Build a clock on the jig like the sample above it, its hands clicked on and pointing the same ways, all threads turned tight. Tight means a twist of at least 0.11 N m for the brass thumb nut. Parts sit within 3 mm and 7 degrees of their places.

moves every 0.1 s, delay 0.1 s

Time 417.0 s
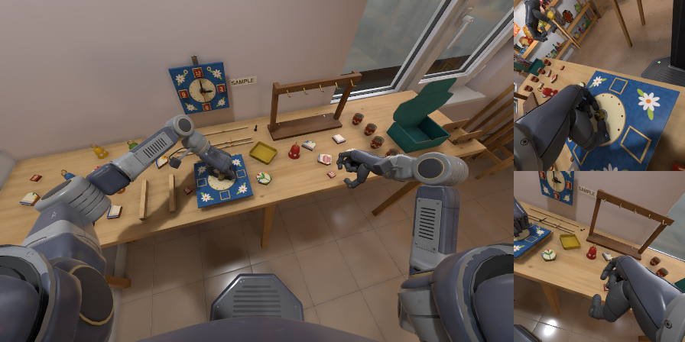C555 R568624334466594499482494598019t517523607i517571607m506543574r491540566l479539559e590624246 L469650348499600500400499507011t518472606i518434607m506457571r490460563l478461557e400596287 E500555

L499499499500451499500e489520463
L500500498500453500500m500500502r500500502l500500502e499524468
L501500498500454500500t499501501i499500501m500500502
L500499499500454500500r500500501
L499499499500452501500l500500501
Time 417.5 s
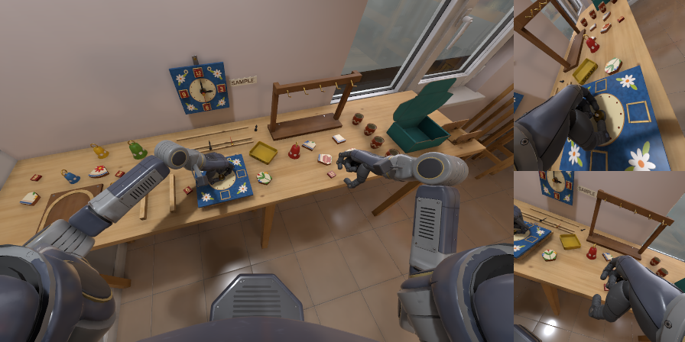C555 R568624334466594499482494598019t517523607i517571607m506543574r491540566l479539559e590623247 L469650348500600499434500425012t518472606i517434608m506457573r490460565l478461559e400608271 E500555

L499500499500448501500r500500501
L499500499500445501500
L499500499500444501500t500499500i500501500
L499501498500444501500t500498499i500502499l501500500e541511524
L500501497500445501500t501495498i501505498m500499499r500500499l501500499
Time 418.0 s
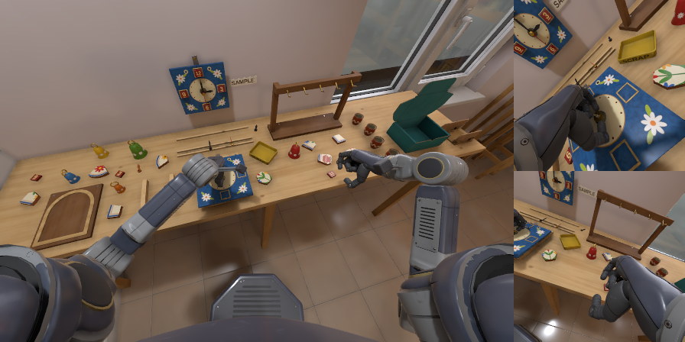C555 R568624334466594499482494598019t517523607i517571607m506543574r491540566l479539559e590623247 L468650348502600500527499404012t517472607i517434608m506457574r490460566l478461559e420621273 E500555

L500500498500459502500t500499499i500502499m500499500r499500500l501500500
L500500498499481502500t500496499i500504499m500500499r500500498l500499499
L499501499499509501500t500494498i501506498m500500497r500500497l500500498e492498498
L498501499499536500500t501495498i501505498
L498500499499551500500m500500497r500500497l501500497e465499470
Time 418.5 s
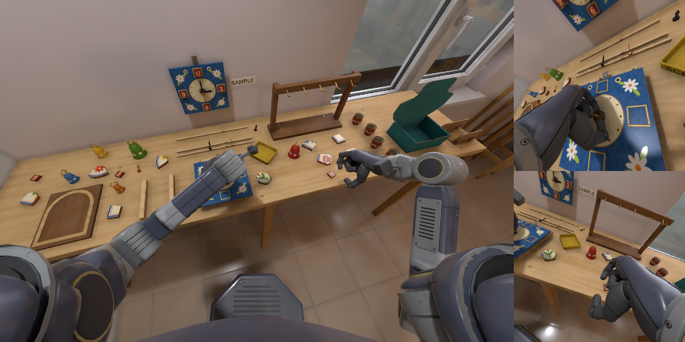C555 R568624334466594499482494598019t517523607i517571607m506543574r491540566l479539559e589624246 L468650348500600500556500417008t518470606i518437607m506456572r490460564l479461558e422621275 E500555

L498500500500555500500t500494498i501506497m500500497r500500497
L499501500500556500500t499493497i501507496m500500497l501499498e459483484
L499501500500556500500m500500497r500500497l500499498
L499501500500553500500t500491496i502509496m500500497l500500498
L499501501500549499500m500500497r500499497l500500498
